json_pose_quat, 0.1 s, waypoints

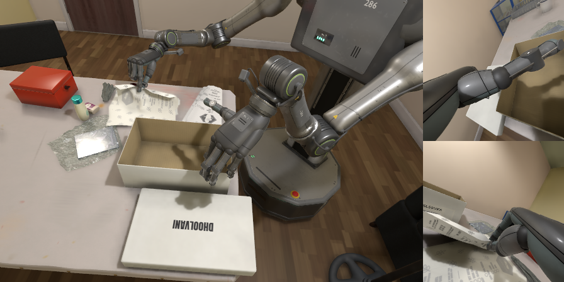R 695 -426 795, 50 34 -80, 80 18 58, 0, tips 18 47 149, 20 62 150, 8 54 74, -12 51 66, -26 50 60. L 703 82 877, 0 0 -100, -100 0 0, 82, tips 146 -24 50, 25 -124 148, 5 -124 149, -15 -125 145, -32 -83 130. Camera 997 336 1367, -46 -49 -74, -78 62 7
{"right": {"position": [0.695, -0.426, 0.795], "rotation": [0.104, 0.565, 0.761, 0.301], "gripper": 0.000, "thumb": [0.018, 0.047, 0.149], "index": [0.020, 0.062, 0.150], "middle": [0.008, 0.054, 0.074], "ring": [-0.012, 0.051, 0.066], "little": [-0.026, 0.050, 0.060]}, "left": {"position": [0.703, 0.082, 0.877], "rotation": [0.000, 0.707, -0.707, -0.001], "gripper": 0.082, "thumb": [0.146, -0.024, 0.050], "index": [0.025, -0.124, 0.148], "middle": [0.005, -0.124, 0.149], "ring": [-0.015, -0.125, 0.145], "little": [-0.032, -0.083, 0.130]}}

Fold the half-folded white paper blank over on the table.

{"right": {"position": [0.695, -0.428, 0.793], "rotation": [0.105, 0.566, 0.752, 0.321], "thumb": [0.019, 0.062, 0.144], "index": [0.022, 0.048, 0.145], "middle": [0.008, 0.053, 0.075], "ring": [-0.012, 0.051, 0.067]}, "left": {"position": [0.703, 0.082, 0.876], "gripper": 0.083, "little": [-0.030, -0.083, 0.130]}}
